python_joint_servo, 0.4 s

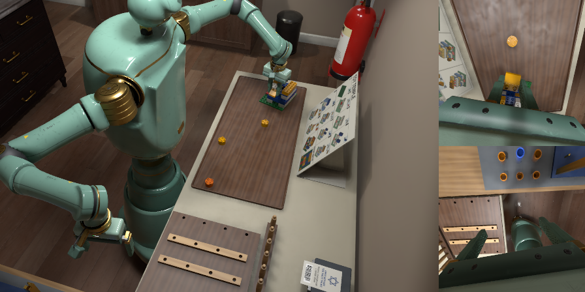R joints 106 131 -96 123 -134 118 -147, 158 -562 225, 0 0 -100, -99 -17 0, 110. L joints 101 64 -113 103 113 -85 133, 451 362 147, 0 1 -100, -94 35 0, 31. Torso joints 363. Base. Camera 546 -927 1091, -18 68 -72, 96 28 2
right.servo_j([1.856, 2.290, -1.667, 2.155, -2.338, 2.053, -2.567])
right.gripper.move(0.110)
left.servo_j([1.761, 1.111, -1.967, 1.790, 1.967, -1.491, 2.322])
left.gripper.move(0.031)
torso.move(0.363)
base.move(0.000, 0.000, 0.000)

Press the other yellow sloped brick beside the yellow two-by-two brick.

right.servo_j([1.855, 2.288, -1.667, 2.155, -2.339, 2.054, -2.566])
left.servo_j([1.748, 1.263, -1.933, 1.658, 2.009, -1.527, 2.089])
left.gripper.move(0.000)
